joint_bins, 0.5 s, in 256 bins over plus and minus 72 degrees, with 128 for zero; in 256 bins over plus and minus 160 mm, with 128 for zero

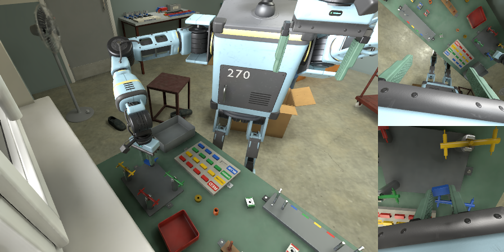R joints 103 57 -119 100 84 -61 57, 437 -347 860, -1 0 -100, -21 -98 0, 33. L joints 133 16 -82 66 -67 115 -122, 474 98 1338, -1 0 -100, 0 -100 0, 110. Torso joints 494. Base. Camera 921 -23 1509, -74 -22 -64, -29 96 1

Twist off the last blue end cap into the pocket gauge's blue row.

131 120 129 150 119 122 170 1 128 128 128 128 128 128 128 255 127 128 128 128
